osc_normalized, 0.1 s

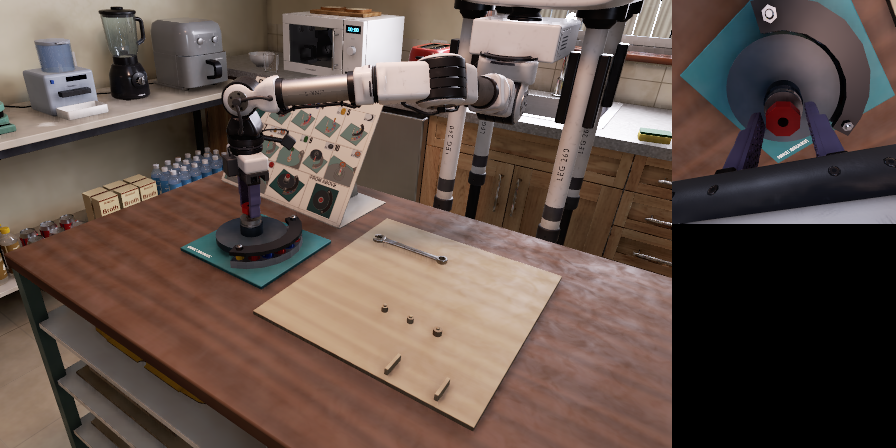R 798 -303 95, 0 0 -100, 43 90 0, 44. Base. Camera 1441 361 536, -73 -51 -46, -58 81 2

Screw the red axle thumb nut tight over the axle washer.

[0.001, 0.001, -0.003, 0.000, 0.000, 0.342, 0.20, 0.000, 0.000, 0.000]
